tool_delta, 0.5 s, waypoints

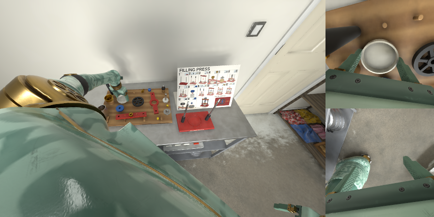R 549 638 -115, 0 100 0, 77 0 -64, 110. L -318 651 562, 0 100 1, 93 1 -36, 83. Base. Head 40 55. Camera 1481, 0 82 58, 100 0 0

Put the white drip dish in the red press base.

R500500500 L501500448500500500487 B500500500
